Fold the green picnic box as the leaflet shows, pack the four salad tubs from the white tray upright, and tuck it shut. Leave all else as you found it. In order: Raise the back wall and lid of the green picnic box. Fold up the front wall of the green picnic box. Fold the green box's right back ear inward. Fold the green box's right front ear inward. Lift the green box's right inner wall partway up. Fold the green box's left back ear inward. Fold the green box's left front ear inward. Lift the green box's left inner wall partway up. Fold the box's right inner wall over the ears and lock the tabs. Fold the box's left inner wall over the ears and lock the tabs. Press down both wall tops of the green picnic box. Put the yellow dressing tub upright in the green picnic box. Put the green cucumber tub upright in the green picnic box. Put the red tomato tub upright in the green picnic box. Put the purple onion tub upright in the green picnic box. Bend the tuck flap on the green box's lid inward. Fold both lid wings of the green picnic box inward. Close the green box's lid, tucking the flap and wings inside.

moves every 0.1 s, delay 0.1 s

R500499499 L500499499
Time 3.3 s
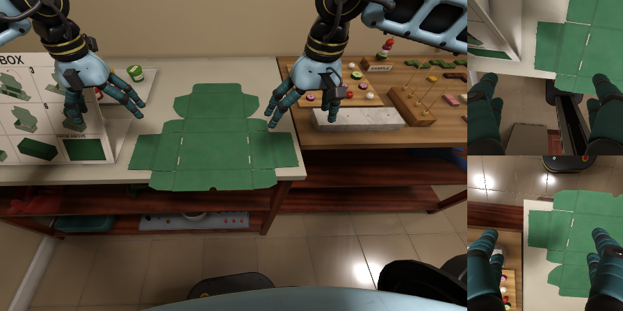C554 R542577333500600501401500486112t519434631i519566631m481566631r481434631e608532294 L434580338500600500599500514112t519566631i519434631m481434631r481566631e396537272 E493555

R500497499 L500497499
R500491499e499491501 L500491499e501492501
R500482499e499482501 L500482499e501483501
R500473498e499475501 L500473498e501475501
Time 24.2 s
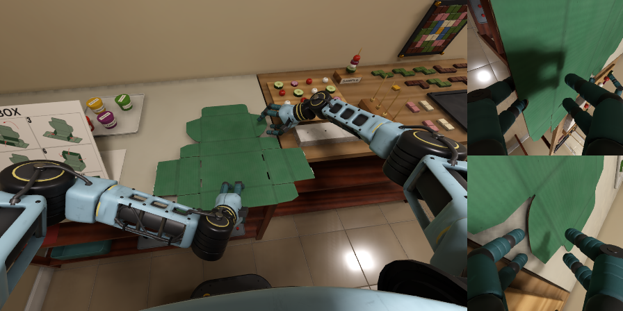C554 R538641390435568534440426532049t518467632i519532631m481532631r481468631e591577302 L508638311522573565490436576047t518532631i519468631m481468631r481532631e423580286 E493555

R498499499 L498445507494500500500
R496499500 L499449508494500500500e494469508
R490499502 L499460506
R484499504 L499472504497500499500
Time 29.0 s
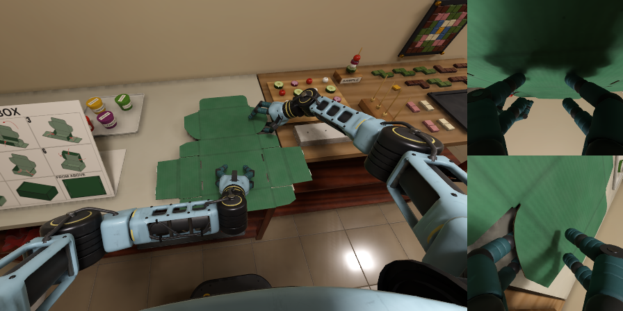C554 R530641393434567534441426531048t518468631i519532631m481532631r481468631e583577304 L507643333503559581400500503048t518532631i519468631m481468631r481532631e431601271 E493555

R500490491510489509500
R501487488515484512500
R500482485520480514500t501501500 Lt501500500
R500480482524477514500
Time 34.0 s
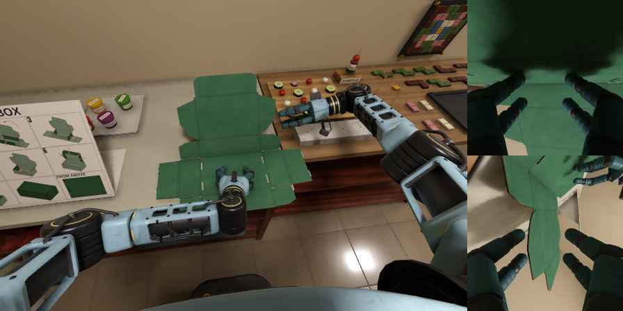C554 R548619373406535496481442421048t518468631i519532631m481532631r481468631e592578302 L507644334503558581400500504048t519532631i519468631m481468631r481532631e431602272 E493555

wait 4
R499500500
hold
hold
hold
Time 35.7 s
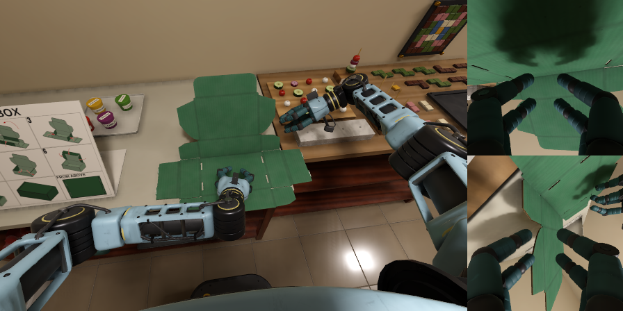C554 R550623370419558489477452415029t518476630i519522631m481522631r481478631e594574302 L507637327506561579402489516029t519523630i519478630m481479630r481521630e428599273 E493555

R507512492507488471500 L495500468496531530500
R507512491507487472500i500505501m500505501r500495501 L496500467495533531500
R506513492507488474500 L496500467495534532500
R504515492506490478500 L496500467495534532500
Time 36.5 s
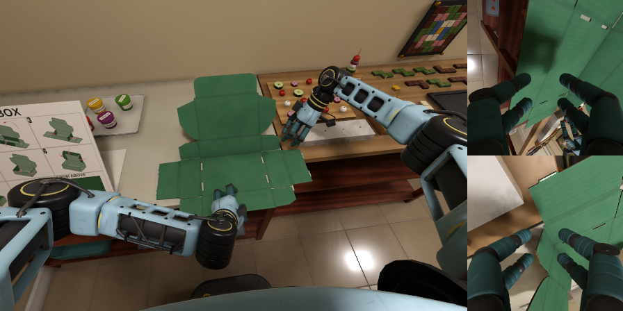C554 R554636366461591485479476405032t518476631i519524631m481524631r481476631e596569302 L505637306512576564465443574034t519525631i519475631m481475631r481525631e423587281 E493555

R498511498500500499500 L496516483503516514500
L495525488508511508500
L493530496511507502500
L492529501513506499500
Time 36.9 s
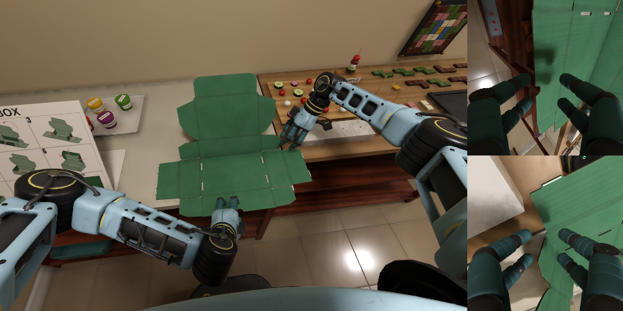C554 R554639366462591485479476405032t518476631i519524631m481524631r481476631e594571302 L504643300512575566489435575034t519525631i519475631m481475631r481525631e426584284 E493555

L490521508512505497500
L489513513510505497500
L489506516508504497500
L491503514506504497500
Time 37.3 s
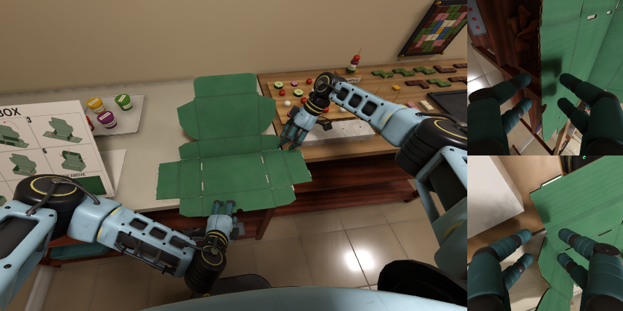C554 R554639366462591485479476405032t518476631i519524631m481524631r481476631e595571303 L501649304518565574491426567034t519525631i519475631m481475631r481525631e424586282 E493555

L494501509
hold
hold
hold
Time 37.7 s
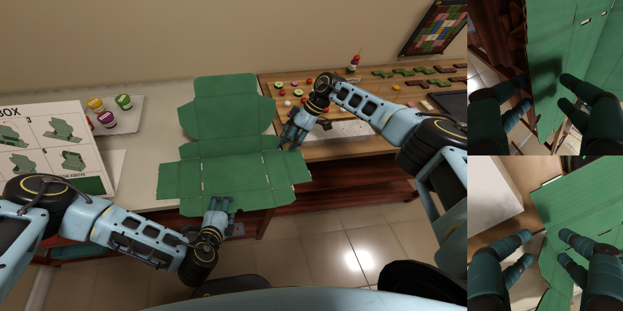C554 R554639366462591485479476405032t518476631i519524631m481524631r481476631e595571302 L499650307521561576491424564034t519525631i519475631m481475631r481525631e421585282 E493555

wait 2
Lt500495500i500505500m500505500r500495500
L500499500
L500498500t500495500m500505500r500495500
Lt500495500i500505500m500505500r500495500
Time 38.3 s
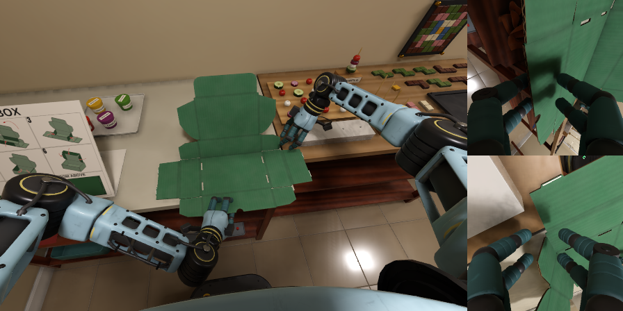C554 R554639366462591485479476405032t518476631i519524631m481524631r481476631e595571302 L500650307521561576491424564026t519521631i519479631m481478631r481521631e421585282 E493555

L500498500499499500500t500495500i500504500m500505500r500495500
L499498500t500495500i500504500m500505500r500495500
L499497499498500500500t500495500i500504500m500505500r500495500
Lt500500501i500504500m500501500r500495500
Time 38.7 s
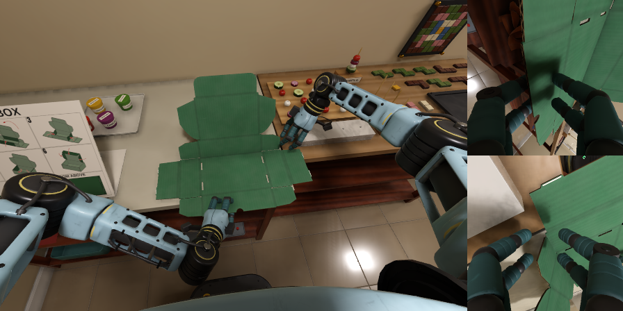C554 R554639366462591485479476405032t518476631i519524631m481524631r481476631e595571302 L500649308520562576491424565016t519516631i519483631m481483631r481516631e421584282 E493555

L499498499t500501500i500504500m500499500r500495500
L500498499499500499500i500504501r500495500
Li500504501r500495500
L500498500498500500500i500505500r500495500
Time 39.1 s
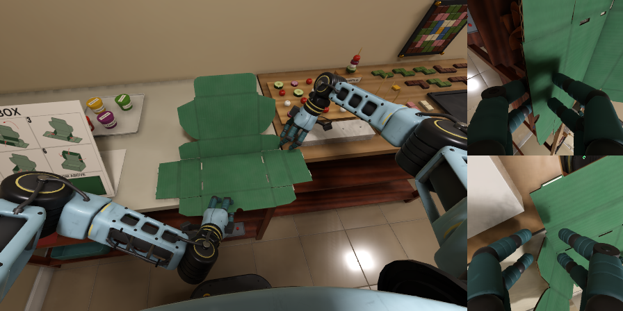C554 R554639366462591485479476405032t518476631i519524631m481524631r481476631e595571302 L500649308521563575491425566013t519516631i519487631m481482631r481510631e420583282 E493555

L499497500496500500500i500506500r500495500
L499495502494500499500i500506500r500496500
L499492504488500498500t500495498i500507496m500508497r500493496
L498490506483500498500t500485494i500521488m500523490r500479488
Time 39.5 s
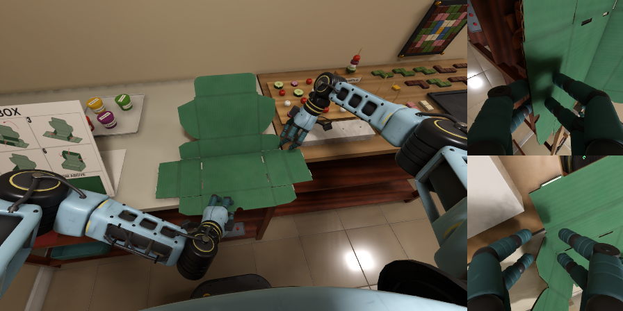C554 R554639366462591485479476405032t518476631i519524631m481524631r481476631e595571303 L500648308521567572490429569009t519517631i519491632m481482631r481507632e419582282 E493555

L498488507478500497500t500476488i500532477m500534480r500468476
L498488507475500497500t500476487i500532477m500534479r500466474
L499489508474500497500
L498490509473500497500t500480489
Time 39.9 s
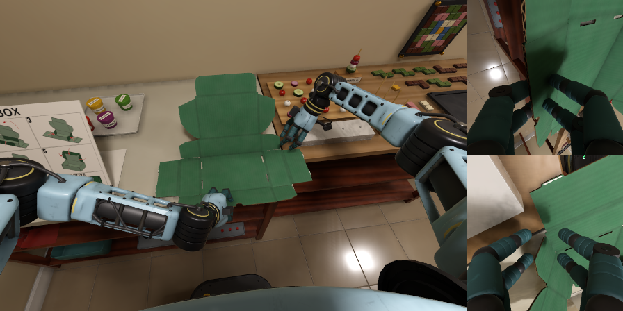C554 R554639366462591485479476405032t518476631i519524631m481524631r481476631e595571303 L499644310523581554488448584000t518511629i519495629m481488629r481504629e415575284 E493555

L499491509473500496500t500481490i500531477
L498492510473500496500
L498493511473500496500
L498494512473500496500
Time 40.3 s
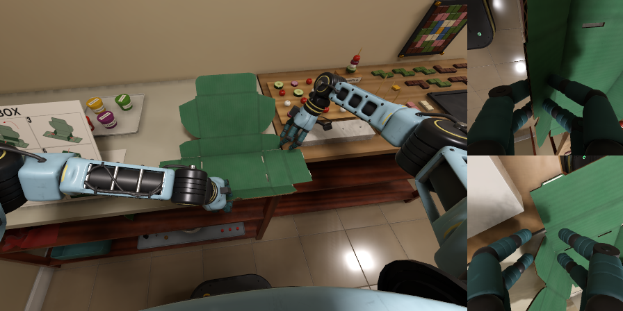C554 R554639366462591485479476405032t518476631i519524631m481524631r481476631e595571303 L499642313527592528487475596000t518510628i519495629m481488629r481503629e412567285 E493555

L499495512473500496500
L499497512473500496500
L498498511472500496500
L498499511473500496500
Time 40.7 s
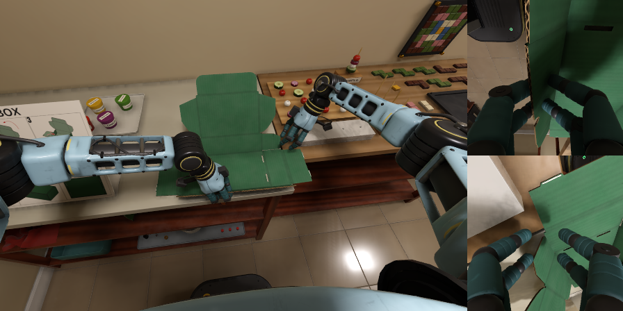C554 R554639366462591485479476405032t518476631i519524631m481524631r481476631e595571302 L498640317531595499486506599000t518510628i519496629m481488629r481503629e414564287 E493555

L498501511475500496500
L499503511477500497500
L499504510480500497500
L498506510484500498500
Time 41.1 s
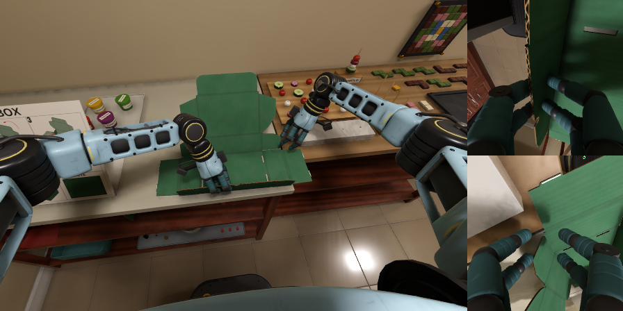C554 R554639366462592485479476405032t518476631i519524631m481524631r481476631e595571303 L498640320535590472487534593000t518509628i519495629m481488629r481502629e420568289 E493555

L498509511488500498500
L497512514492500499500t500484491i500532475m500532479r500470476
L497515515
L497517514t500484491i500532476r500470477
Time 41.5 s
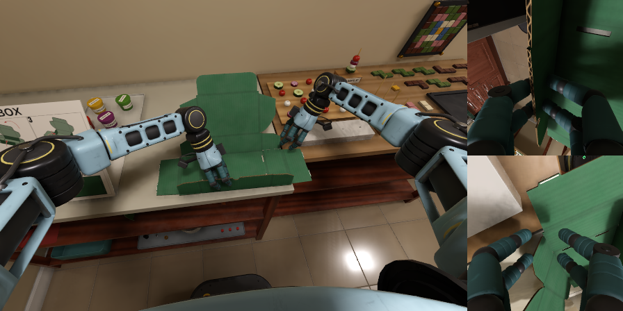C554 R554639367462591485479476405032t518476631i519524631m481524631r481476631e594571303 L497640325538584460488547587000t518507627i519494630m481489629r481502629e428572291 E493555

L497517510m500530481
L498515505
L498512500502501501500m500527483
L499509496504502501500r500466475e497499499
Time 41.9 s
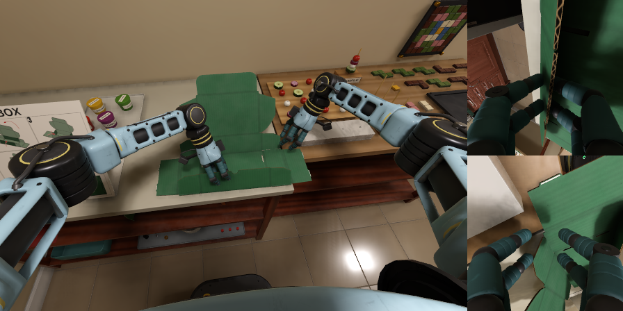C554 R554640366462591485479476405032t518476631i519524631m481524631r481476631e594571303 L497642328538583459487548586000t518506627i519493629m481494627r481506630e433573292 E493555

L499505491508502502500e486494498
L500501487513502502500r500465474
L500498484517501503500
L500497481521501503500
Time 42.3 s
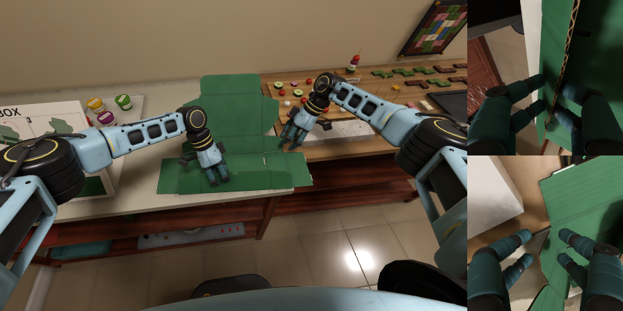C554 R554640366462591485479476405032t518476631i519524631m481524631r481476631e594571303 L497642327536587467486540591000t518507628i519494628m481494627r481506630e429571291 E493555

L501498478523501503500i500531479
L501500477523501503500
L501503479518501502500t500482490i500529481r500466475e483488495
L502505483513501502500
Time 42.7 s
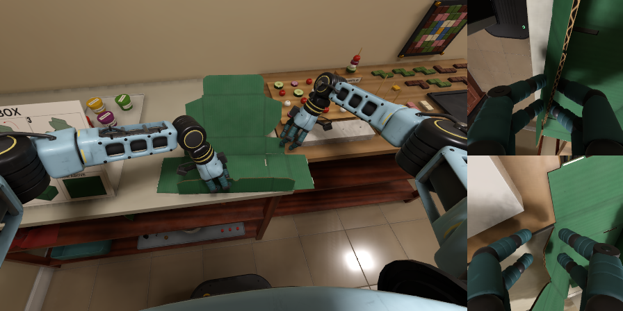C554 R554639366462591485479476405032t518476631i519524631m481524631r481476631e595571303 L498640321533594491485515598000t518509628i519496628m481493627r481505630e418566289 E493555

L501506488507501501500m500527482r500468477
hold
L501506496i500528479m500530480r500470478
hold
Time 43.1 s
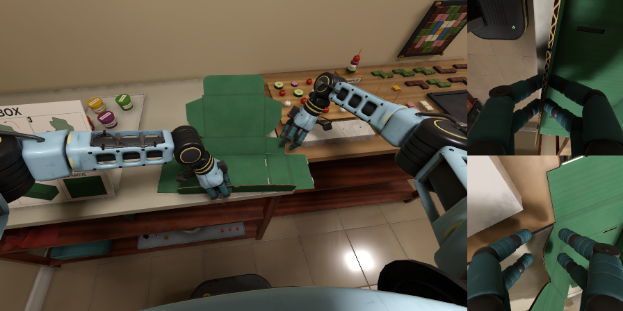C554 R554639366462591485479476405032t518476631i519524631m481524631r481476631e595571303 L498640319532595499486505599000t518509628i519496629m481490628r481503629e415563288 E493555

hold
R499500500 L501502497499499501500r500471479
L501500497499498501500
R497499500500499500500 L501499496500496501500
R496499500 L499499496500493501500i500529479m500531479r500471480
R494499500500498500500 L498499495500492501500
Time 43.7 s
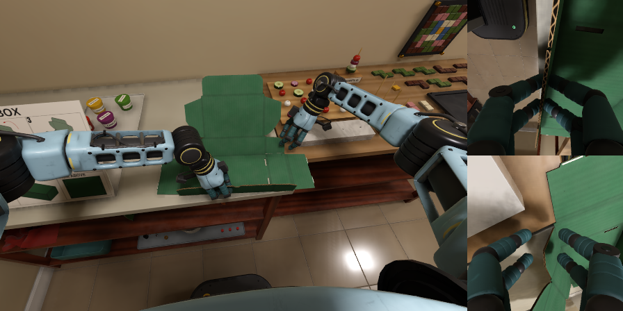C554 R553640366462591485480476405032t518476631i519524631m481524631r481476631e594571303 L498640318532595499485506599000t518509628i519496629m481491628r481503629e415563287 E493555

R494499500 L498500495500491500500
R495499500 L498503496500493500500
R496499500500499500500 L499506497
R498499499 L499506498
